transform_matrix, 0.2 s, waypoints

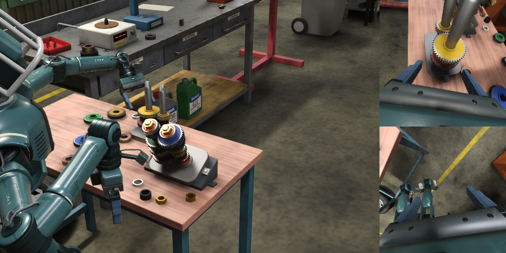R 279 -348 224, -1 0 -100, 0 -100 0, 110. L 545 450 115, 21 -68 -70, -95 -30 1, 97. Base. Camera 150 -1395 985, 27 84 -46, 95 -32 -2
right matrix: 1.000 0.001 -0.008 0.279 0.001 -1.000 0.000 -0.348 -0.008 0.000 -1.000 0.224; gripper: 0.110
left matrix: 0.212 -0.954 0.210 0.545 -0.665 -0.299 -0.684 0.450 0.716 0.006 -0.698 0.115; gripper: 0.097
base: 0.000 0.000 0.000

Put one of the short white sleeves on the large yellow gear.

right matrix: 1.000 0.000 -0.001 0.279 0.000 -1.000 0.000 -0.348 -0.001 0.000 -1.000 0.223
left matrix: 0.397 -0.826 0.401 0.536 -0.573 -0.564 -0.595 0.517 0.717 0.006 -0.697 0.095; gripper: 0.057
